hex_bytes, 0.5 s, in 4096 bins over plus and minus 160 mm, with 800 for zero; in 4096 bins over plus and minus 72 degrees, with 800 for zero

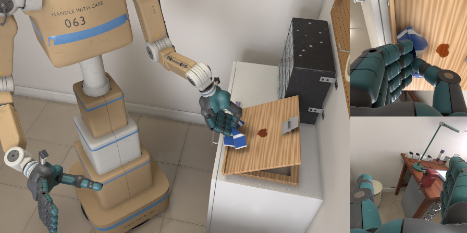R -331 948 559, 82 9 -57, -52 -29 -80, 156, tips 0 -96 181, 43 93 184, 14 93 184, -14 93 184, -43 93 184. L 203 987 929, 48 87 -8, 85 -49 -20, 0, tips 0 20 178, 43 -2 183, 14 -2 183, -14 -2 183, -43 -2 183. Camera 1920, -1 71 70, 100 1 0

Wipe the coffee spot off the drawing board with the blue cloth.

80B7F4802800800800000800800800800800800800800800800800800800800800801802ABD800800800FFF800800800800800800800800800800800800800800800
